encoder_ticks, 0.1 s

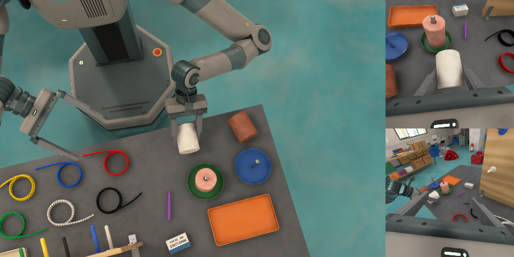R joints 48 24 -24 139 -120 88 40, 541 -17 275, 50 75 -43, 69 -64 -32, 128. L joints 30 49 -32 140 -141 96 63, 545 268 58, 59 -9 -80, 6 -99 15, 69. Torso joints 637. Camera 838 237 1356, -25 4 -97, 15 99 1
2593,2316,1770,3626,678,3044,2503,128,2391,2610,1688,3643,448,3142,2763,69,637

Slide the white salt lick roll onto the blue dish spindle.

2593,2316,1770,3627,677,3044,2503,128,2387,2589,1787,3656,488,3180,2931,59,637
